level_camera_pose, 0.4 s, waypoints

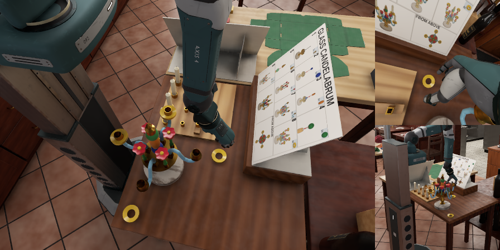R 69 670 351, -17 95 27, 78 30 -55, 47, tips 15 5 124, 15 89 126, 6 44 74. Base. Camera 799, -4 86 52, 100 5 0
R517668338483595527578530445047t500500500i500500500m500500500 B500500500

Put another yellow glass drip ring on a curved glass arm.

R521681334493600493598506480047
